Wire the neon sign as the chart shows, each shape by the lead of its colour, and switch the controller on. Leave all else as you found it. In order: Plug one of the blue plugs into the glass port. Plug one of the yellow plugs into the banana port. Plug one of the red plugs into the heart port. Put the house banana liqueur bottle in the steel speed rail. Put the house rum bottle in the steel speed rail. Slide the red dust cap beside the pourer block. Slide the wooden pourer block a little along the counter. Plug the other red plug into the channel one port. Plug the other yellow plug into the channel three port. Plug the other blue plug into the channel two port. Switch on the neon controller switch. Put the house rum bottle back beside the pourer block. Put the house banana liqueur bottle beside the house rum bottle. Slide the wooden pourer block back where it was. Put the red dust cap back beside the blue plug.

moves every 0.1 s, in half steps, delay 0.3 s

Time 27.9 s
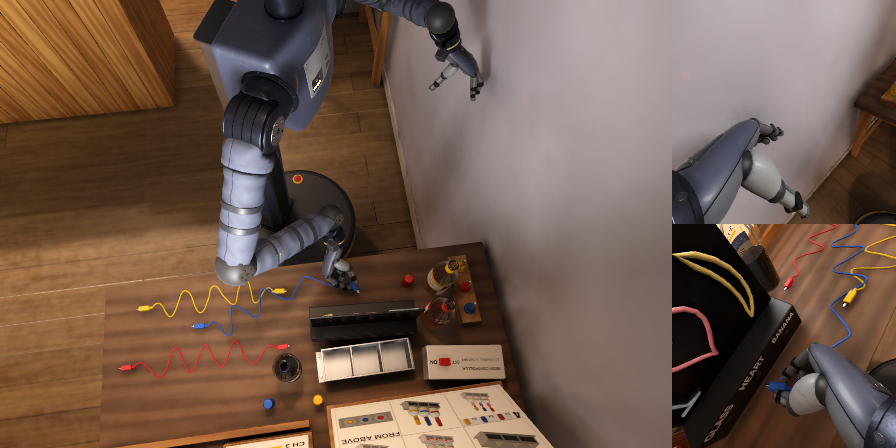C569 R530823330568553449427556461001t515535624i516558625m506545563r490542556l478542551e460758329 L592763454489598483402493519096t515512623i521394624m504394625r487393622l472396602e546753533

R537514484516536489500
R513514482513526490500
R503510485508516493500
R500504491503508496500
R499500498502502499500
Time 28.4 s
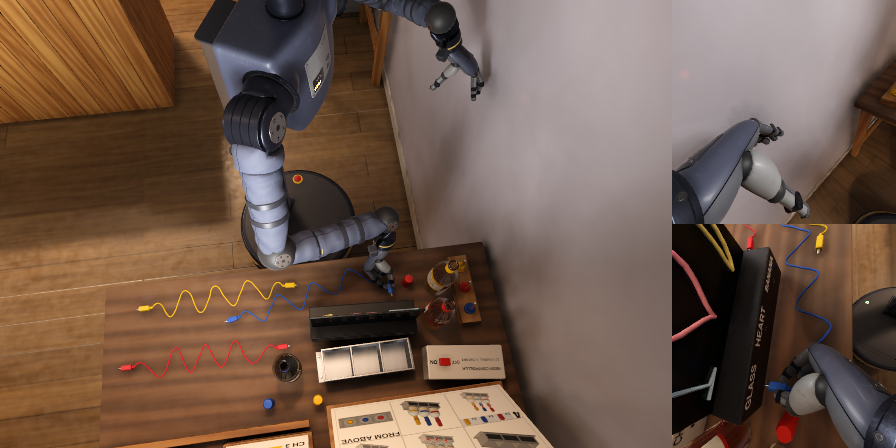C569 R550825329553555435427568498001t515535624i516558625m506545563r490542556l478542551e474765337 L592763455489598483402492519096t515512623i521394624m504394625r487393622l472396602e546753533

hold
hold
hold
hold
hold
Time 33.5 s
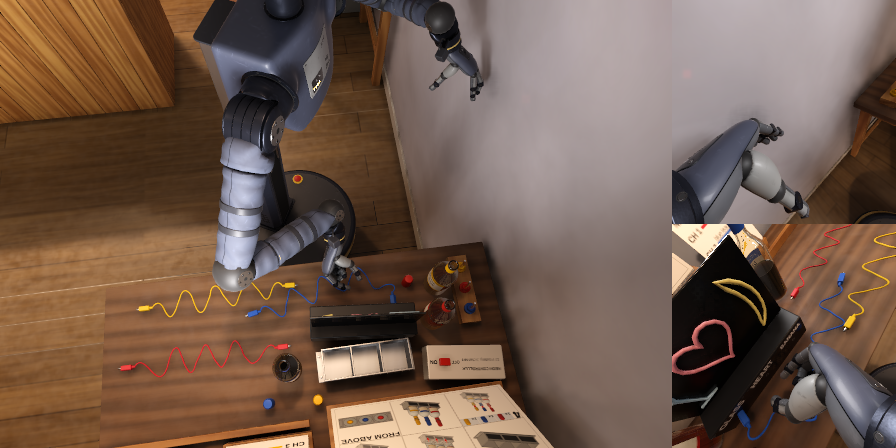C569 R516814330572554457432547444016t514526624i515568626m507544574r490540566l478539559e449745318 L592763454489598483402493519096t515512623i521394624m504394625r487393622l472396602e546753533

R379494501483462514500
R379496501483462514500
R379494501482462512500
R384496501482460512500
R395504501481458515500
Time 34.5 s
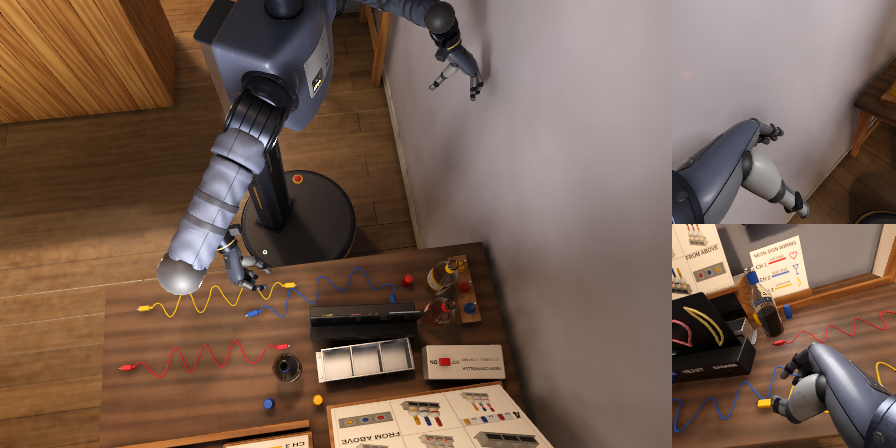C569 R460816332574567495487507401016t514526624i515568626m507544574r490540566l478539559e432723313 L592763455489598483402493519096t515512623i521394624m504394625r487393622l472396602e546753533

R509514500496492505500
hold
R500500500
hold
hold
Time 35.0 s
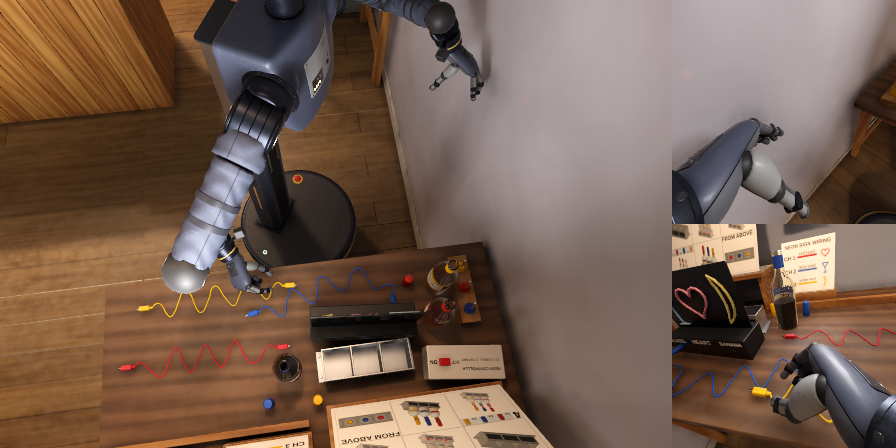C569 R462823332571571500501500400016t514526624i515568626m507544574r490540566l478539559e432727314 L592763454489598483402493519096t515512623i521394624m504394625r487393622l472396602e546753533

hold
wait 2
R517514497
R535530497
R544542496502498499500
R541544495
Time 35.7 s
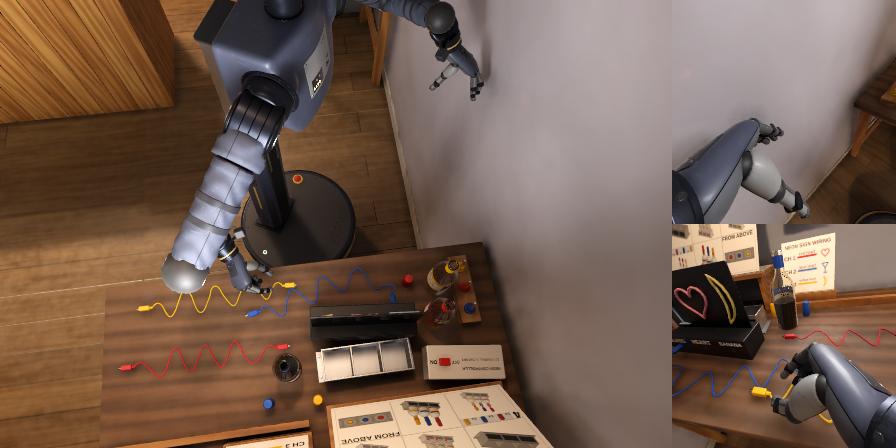C569 R463823332571571500501500400016t514526624i515568626m507544574r490540566l478539559e432727314 L592763454489598483402493519096t515512623i521394624m504394625r487393622l472396602e546753533

R529534498
R513518499
R512506500
R514500501
R511498503
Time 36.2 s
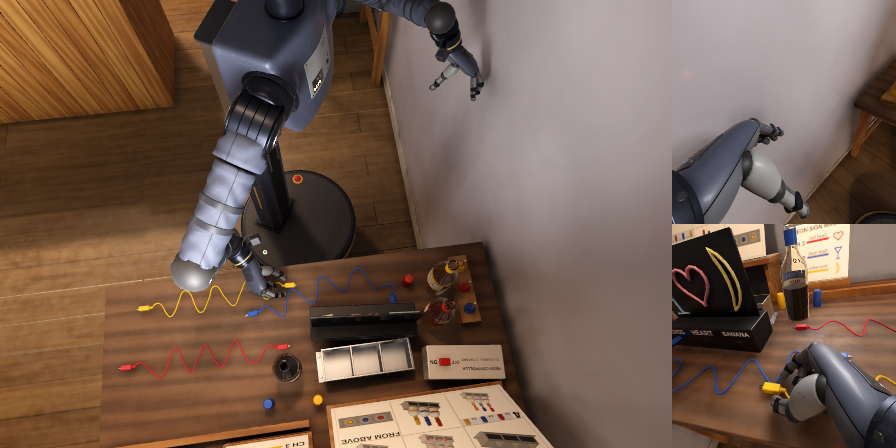C569 R472833331571570502501501400016t514526624i515568626m507544574r490540566l478539559e434734317 L592763454489598483402493519096t515512623i521394624m504394625r487393622l472396602e546753533

hold
hold
Rt501503500i500495500
Rt501504500
Ri500494500
Rt500503500i501494500
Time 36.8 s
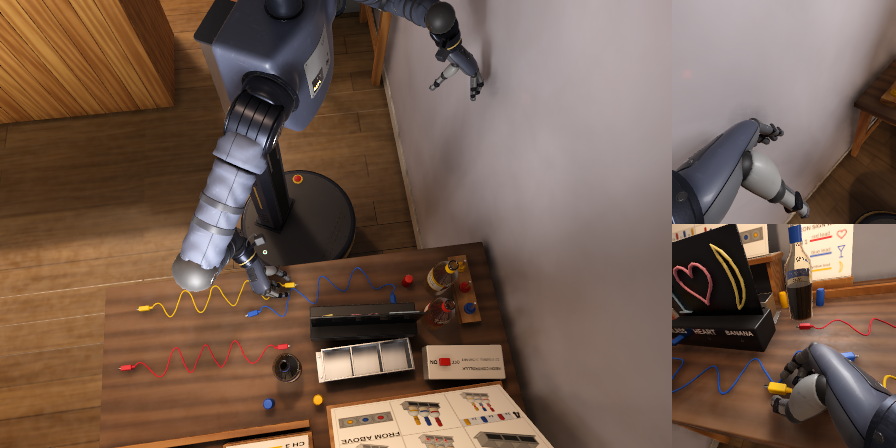C569 R474833331571570501501501400016t514526624i515568626m507544574r490540566l478539559e435735317 L592763454489598483402493519096t515512623i521394624m504394625r487393622l472396602e546753533

Rt500503500i501494500
Ri501494500
Rt500503500i501494500
Rt499500500i500498499
Rt501511497i502488495m500499498r500500499l501500499
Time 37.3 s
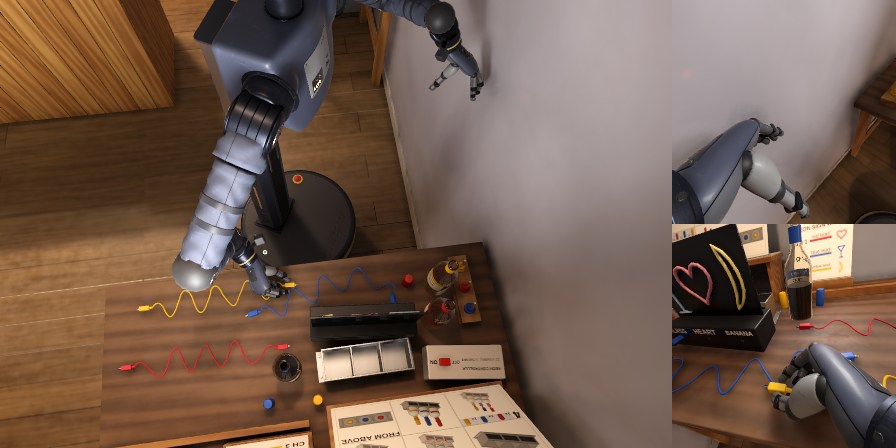C569 R474833331571570501501501400006t515531624i516559626m507544575r490540566l478539559e435735317 L592763454489598483402493519096t515512623i521394624m504394625r487393622l472396602e546753533

Rt502522492i503479490m500500497r500500497l501500497
Rt504529488i505473487m500500497
Ri502474486m500500497r500500497l501500497
Rt507527489i499473486m500500497r500500497
R500502500m500500497l500500498
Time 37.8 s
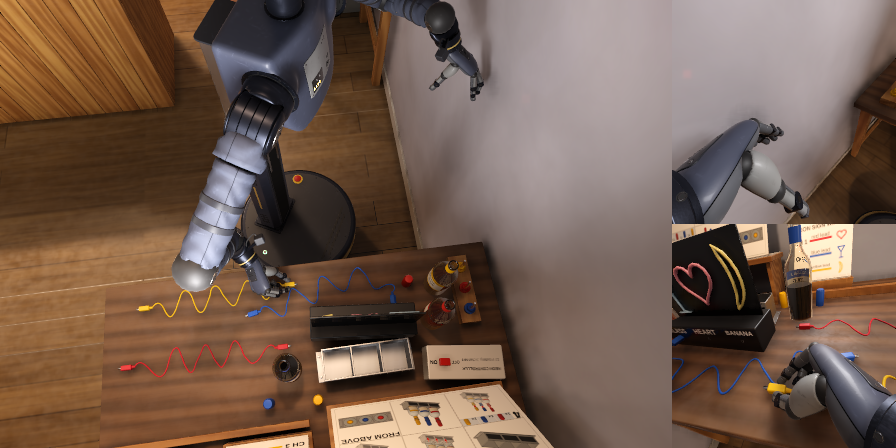C569 R474833331571570501501501400002t515532624i520555625m507544573r490540565l479539558e435735317 L592763454489598483402493519096t515512623i521394624m504394625r487393622l472396602e546753533

Ri505473486m500500497r500500497l500500498
hold
Rt508527488m500500497r500501497l500501498
hold
Rm500500497r500501498l500501498
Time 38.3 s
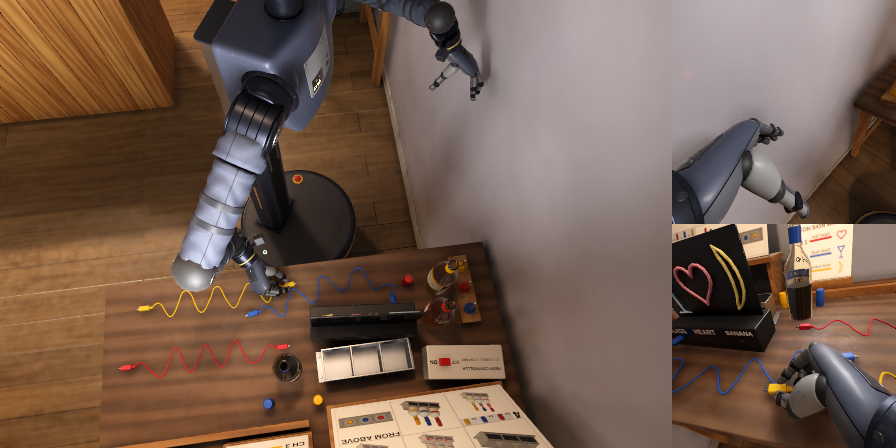C569 R474833331571570501501501400001t513533624i517556625m507544568r490540560l479540554e435734317 L592763455489598483402493519096t515512623i521394624m504394625r487393622l472396602e546753533

hold
hold
Rt502527489m500501498r500501499l500501499
R500492500500502500500
R500478500502510499500
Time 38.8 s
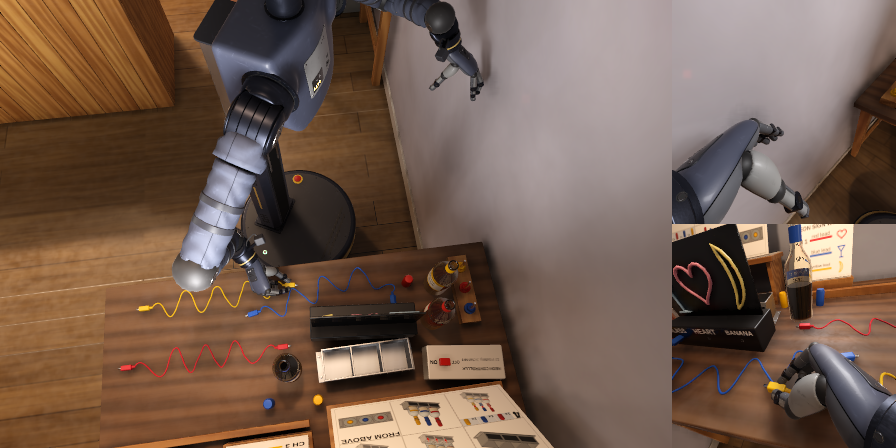C569 R474833331571570501501501400002t518533624i516556625m507544564r490541557l478541551e435735317 L592763454489598483402493519096t515512623i521394624m504394625r487393622l472396602e546753533

R503464501506522494500r499501499
R510458501511536491500
R522462502513546490500
R531476501512550489500
R537490500514550488500
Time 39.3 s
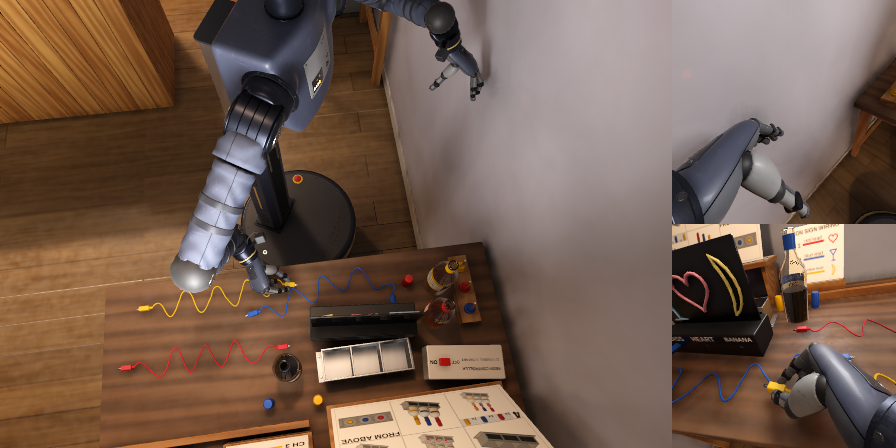C569 R475829331572569497493503400002t517533624i516556625m507545562r490542556l478542550e435732316 L592763454489598483402493519096t515512623i521394624m504394625r487393622l472396602e546753533

R538498499514552488500
R538500499514552488500t501527488
R538502499514550488500
R540502498514550488500
R540500498514550488500
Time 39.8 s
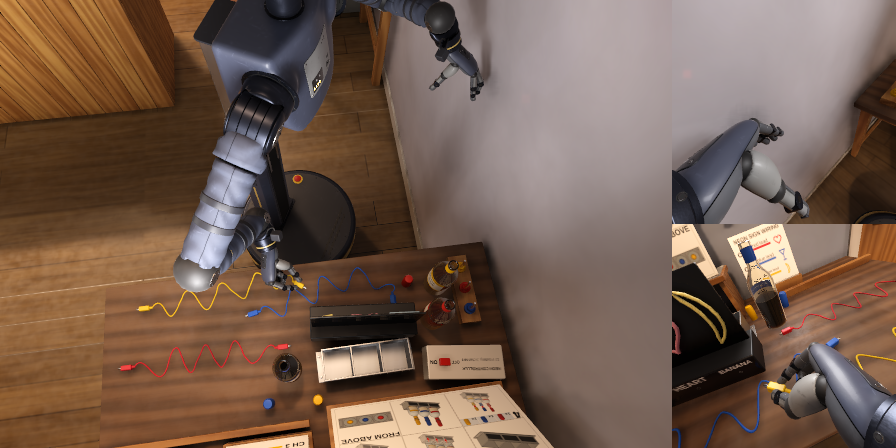C569 R483823330572564472451518415002t517533624i516556625m507545562r490543556l478542550e436736317 L592763454489598483402493519096t515512623i521394624m504394625r487393622l472396602e546753533

R542500497514550488500
R542500497515550489500
R541502495515552489500
R538502495513552490500
R534506490512548489500
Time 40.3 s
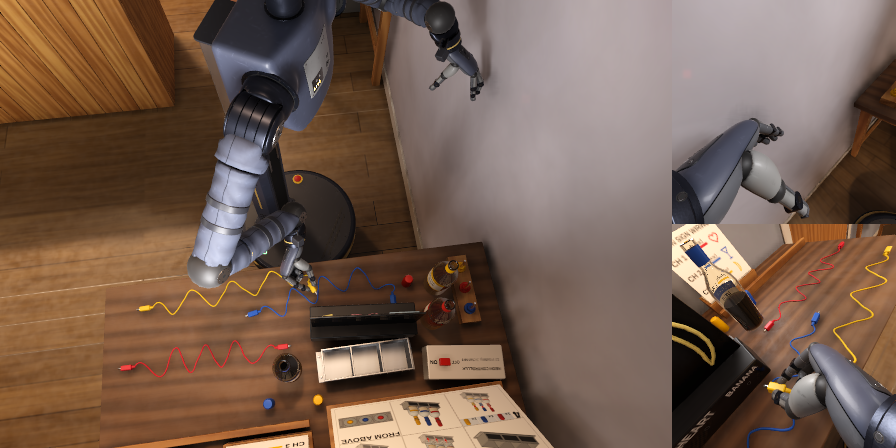C569 R493823328560561448421535449002t516533624i516556625m507545562r490543556l478542550e440745321 L592763454489598483402493519096t515512623i521394624m504394625r487393622l472396602e546753533

R522510486512542489500
R514512483511536491500
R507510487508526493500
R503508489504516495500
R500504496502506499500
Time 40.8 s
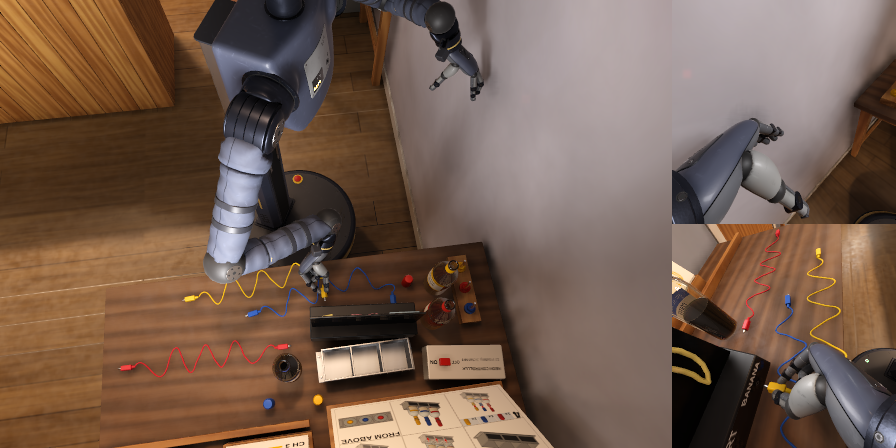C569 R501825325537564433412548497002t516533624i516556625m507545562r490543556l478542550e447753326 L592763455489598483402493519096t515512623i521394624m504394625r487393622l472396602e546753533

hold
hold
hold
hold
hold
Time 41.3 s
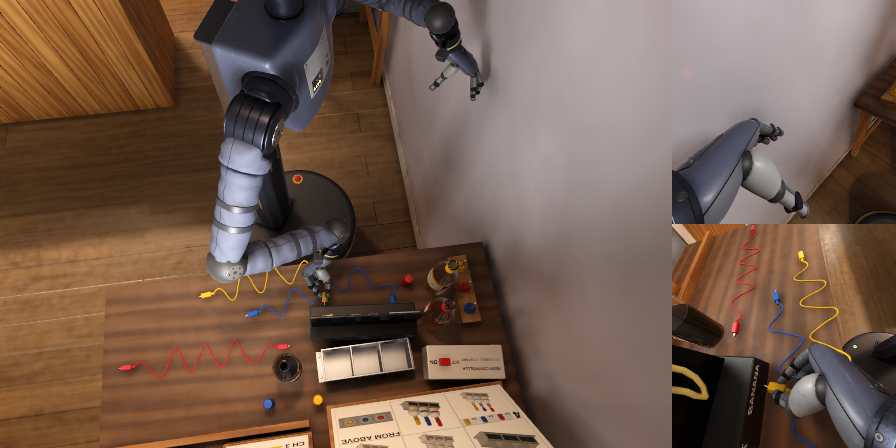C569 R502827323531565431413549507002t516533624i516556625m507545562r490543556l478542550e447753326 L592763455489598483402493519096t515512623i521394624m504394625r487393622l472396602e546753533

Rt501527489
hold
hold
hold
hold
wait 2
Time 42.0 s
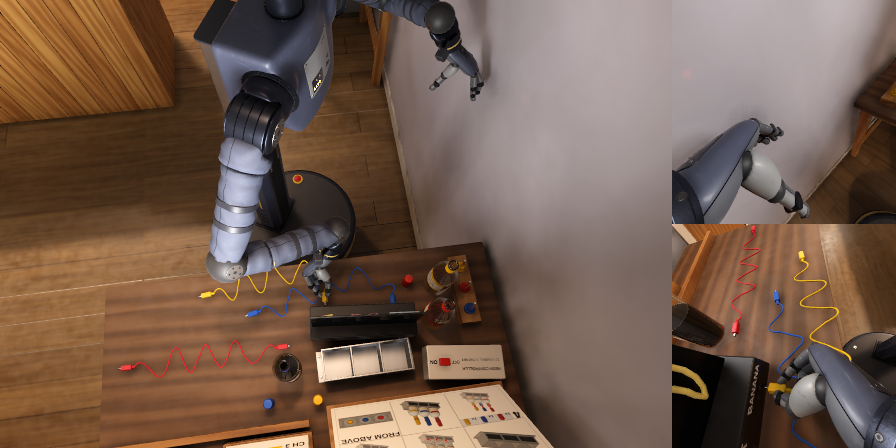C569 R502827323532565431413549507002t514533624i516556625m507545562r490543556l478542550e447753326 L592763454489598483402493519096t515512623i521394624m504394625r487393622l472396602e546753533

R502498495500506500500
R502498492500510500500t506527489
R503498489
R501498490
R501498493
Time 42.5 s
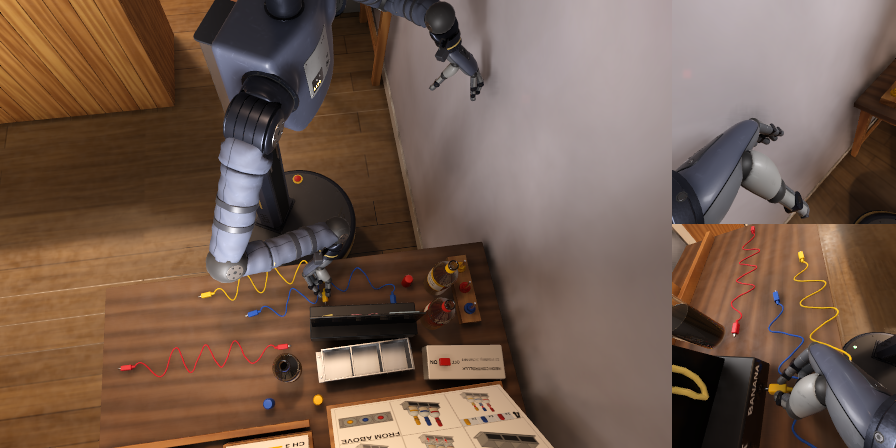C569 R502826323530565431413549508002t512533623i516556625m507545562r490543556l478542550e447753326 L592763454489598483402493519096t515512623i521394624m504394625r487393622l472396602e546753533

hold
R501500497
hold
R501500497500502500500
R503500494497504499500
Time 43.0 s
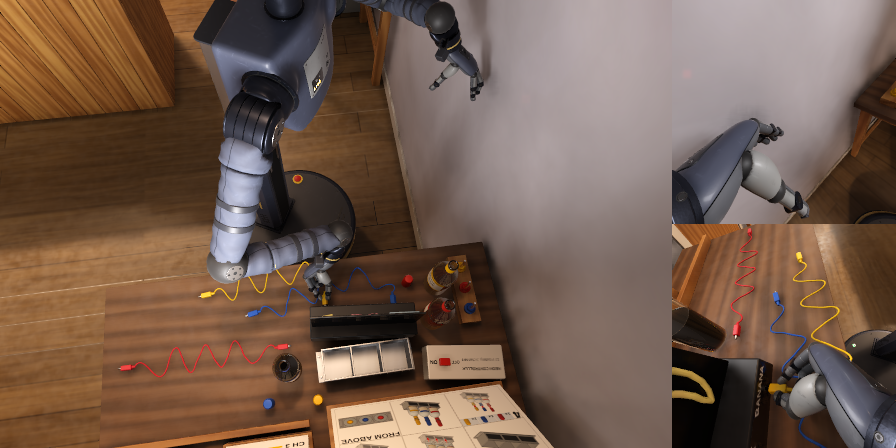C569 R502826321528565430414549511002t513533624i516556625m507545562r490543556l478542550e447753326 L592763455489598483402493519096t515512623i521394624m504394625r487393622l472396602e546753533

R503500489493506499500t507527488
R503500485
R503500477
R503498473
R505500472
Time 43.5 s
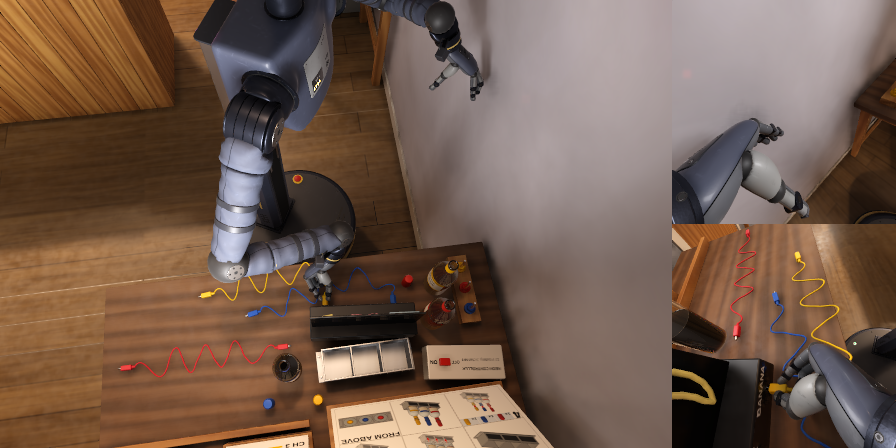C569 R502826320527564428414550512002t513533623i516556625m507545562r490543556l478542550e448753326 L592763455489598482402493519096t515512623i521394624m504394625r487393622l472396602e546753533

R505500476
hold
hold
hold
hold
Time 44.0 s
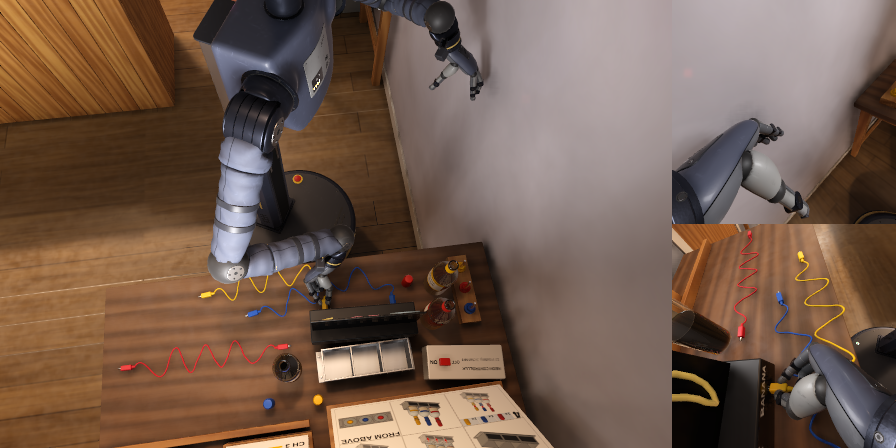C569 R502826317526564427414549512001t513535623i516557626m507545562r490543556l478542550e448752325 L592763455489598482402493519096t515512623i521394624m504394625r487393622l472396602e546753533

Rt508525490
R502500487497496499500
R500500484497490499500
R496500481497488499500
R498500480497490499500
R500500479
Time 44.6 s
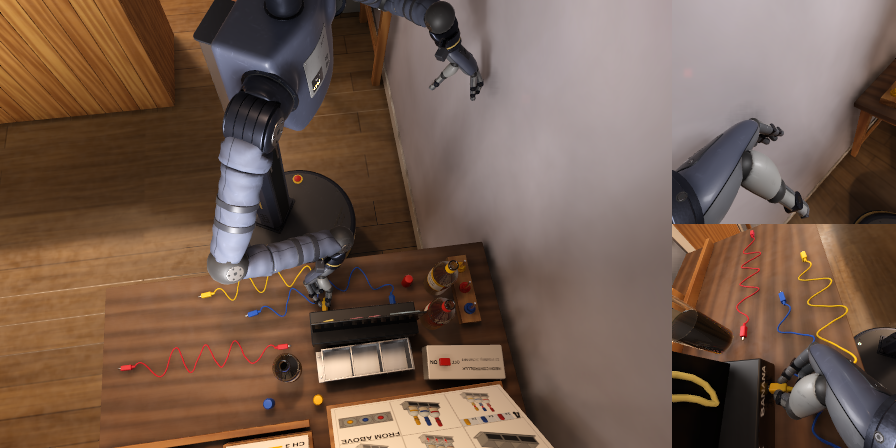C569 R502826316528563428414550510002t514534623i516557626m507545562r490543556l478542550e448752325 L592763455489598482402493519096t515512623i521394624m504394625r487393622l472396602e546753533

R502500478500496500500
R502500478500496500500
R505500481499500498500
R510500485499506498500
R516498489500510500500
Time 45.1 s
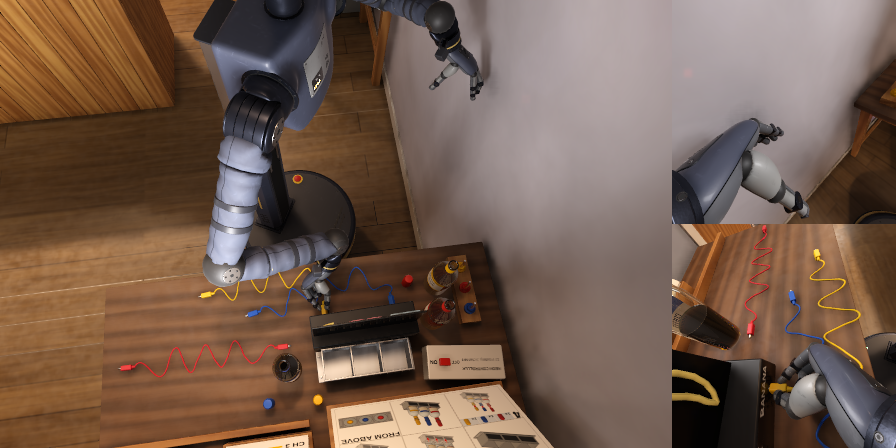C569 R502826314533563430413550504002t514534623i516557625m507545562r490543556l478542550e446749323 L592763455489598482402493519096t515512623i521394624m504394625r487393622l472396602e546753533

R518498488498512501500
R522500486497512499500
R518500483
R515500478
R515500473t507521491
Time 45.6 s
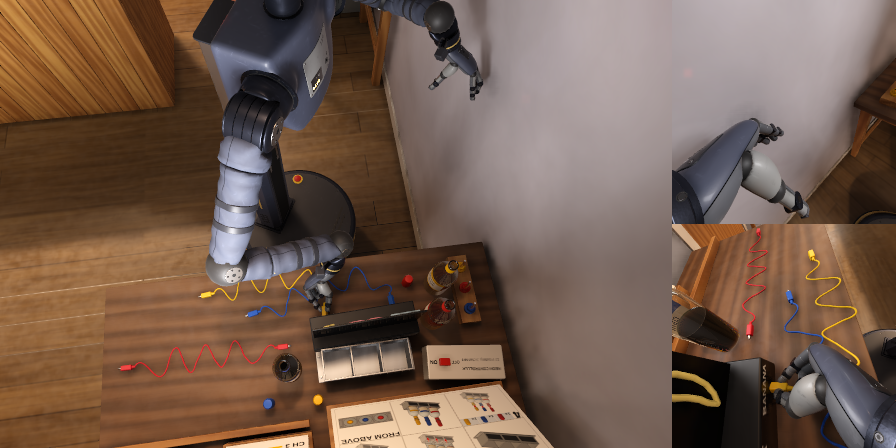C569 R503826313526563427414549511000t515537623i516559626m507545562r490543556l478542550e449751324 L592763455489598482402493519096t515512623i521394624m504394625r487393622l472396602e546753533

R503502496500500500500t503523490i506468485
hold
R504504495
hold
hold
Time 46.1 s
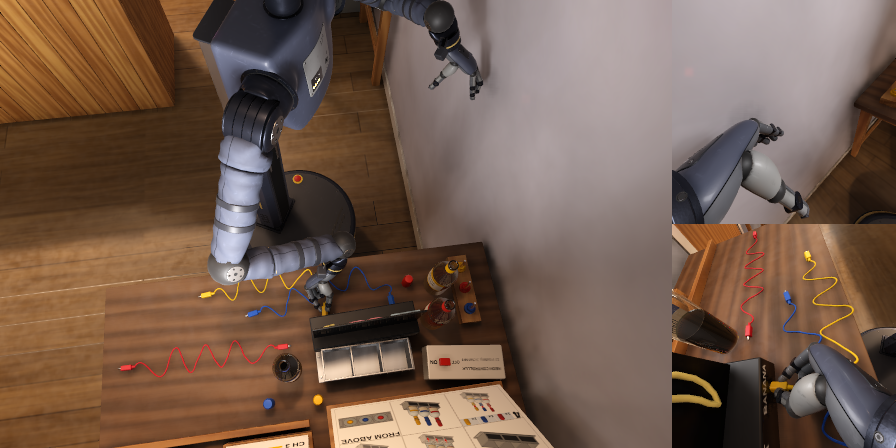C569 R503826313526564427413549512000t514537623i516559626m507545562r490543556l478542550e449751324 L592763455489598482402493519096t515512623i521394624m504394625r487393622l472396602e546753533

hold
R506500490 L503500496
R506500485
Rt506523490
hold
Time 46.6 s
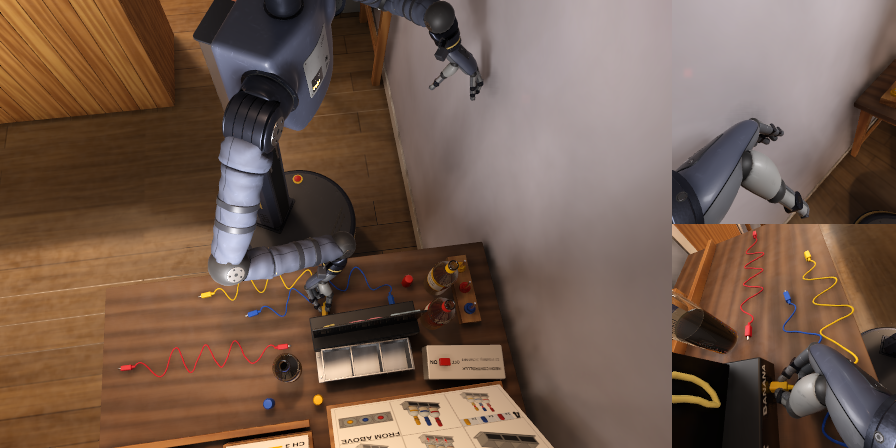C569 R503826313525564427413549512000t513537623i516559626m507545562r490543556l478542550e449751324 L592763455489598482402493519096t515512623i521394624m504394625r487393622l472396602e546753533

L501500497
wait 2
R507500484
R508502482
R508502482
hold
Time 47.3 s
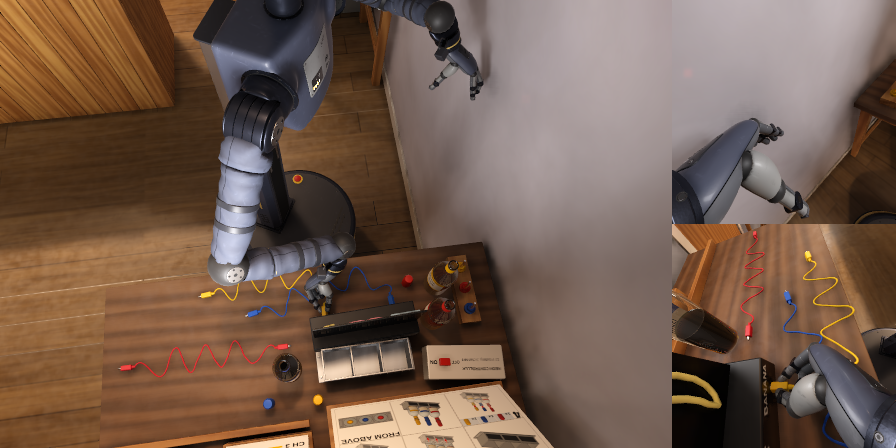C569 R503826312525564428413548512000t513537622i516559626m507545562r490543556l478542550e449751323 L592763455489598482402493519096t515512623i521394624m504394625r487393622l472396602e546753533

hold
R507500492
R507500501
R507502501t508523490
hold
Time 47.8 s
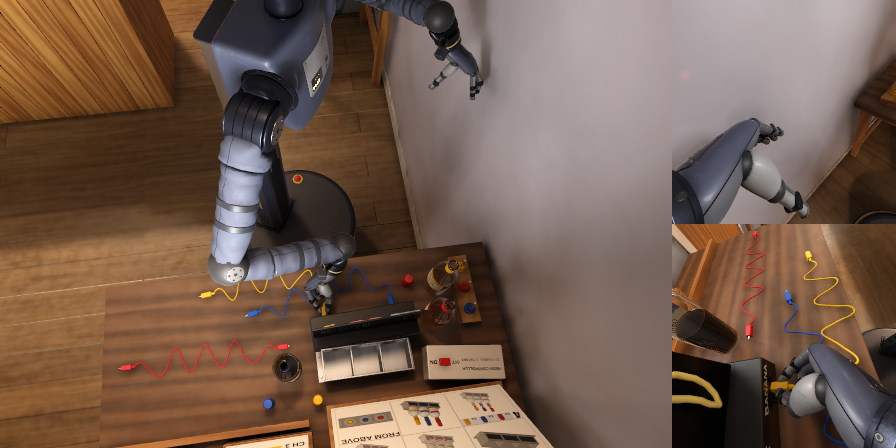C569 R503826312525564428413548512000t513538622i516560626m507545562r490543556l478542550e449751323 L592763455489598482402493519096t515512623i521394624m504394625r487393622l472396602e546753533

hold
R507500496t505518493i504475490
R508500493t501506498i501491497
Rt500499500i501501500
Rt501498500i501502500
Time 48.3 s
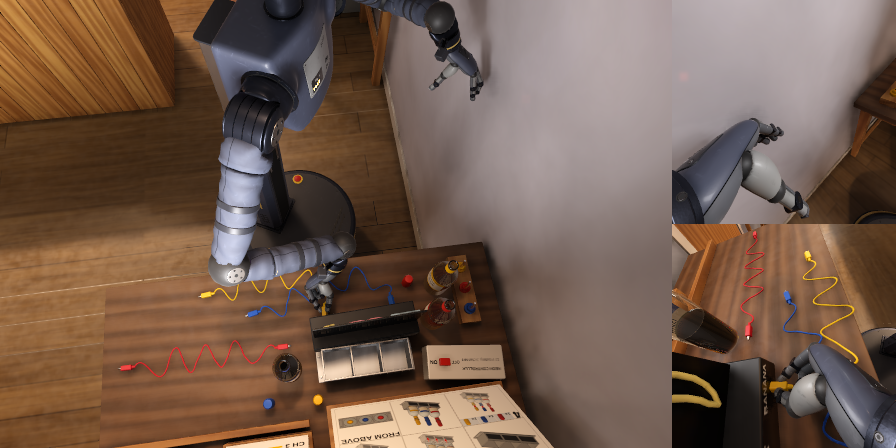C569 R503826313525564427413548512000t514537623i516559626m507545562r490543556l478542550e449751324 L592763455489598483402493519096t515512623i521394624m504394625r487393622l472396602e546753533

Rt500496500i500502499
Rt500495500i500502499
Rt500495501i499503499m500499505r500500503l500498504
R498500501t501496502i499501499m500498507r500499503l500499503 L500500500
R497498504500498500500t501494502i499503499m500498508r500498507l501498506
